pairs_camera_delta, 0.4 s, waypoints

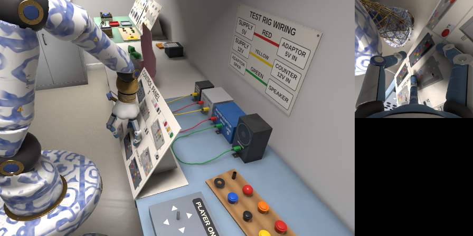R -193 58 844, -18 82 54, 92 -6 38, 81, tips 0 -26 147, 51 29 147, -52 29 147. Base. Camera 669, 4 -80 -60

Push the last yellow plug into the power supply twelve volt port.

position x=+39 y=-14 z=+22 rotation rx=+0.2 ry=-1.3 rz=-1.2 grip=+2 thumb thumb_x=+0 thumb_y=+0 thumb_z=-1 index index_x=+1 index_y=+3 index_z=-1 middle middle_x=+0 middle_y=+3 middle_z=+0
